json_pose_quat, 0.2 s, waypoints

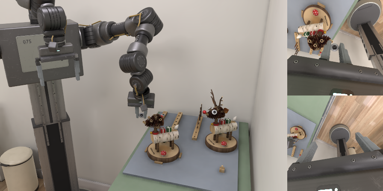R 527 3 1353, 0 0 -100, 0 -100 0, 110. L 483 333 1115, -33 14 -93, -52 -85 6, 23. Base. Camera 1471 -126 1662, -83 40 -38, 44 90 -2
{"right": {"position": [0.527, 0.003, 1.353], "rotation": [0.000, 1.000, 0.000, 0.000], "gripper": 0.110}, "left": {"position": [0.483, 0.333, 1.115], "rotation": [0.021, -0.945, 0.270, 0.183], "gripper": 0.023}, "base": [0.000, 0.000, 0.000]}

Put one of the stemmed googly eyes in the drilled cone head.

{"right": {"position": [0.527, 0.004, 1.353]}, "left": {"position": [0.483, 0.348, 1.106], "rotation": [0.008, -0.923, 0.340, 0.183], "gripper": 0.018}}
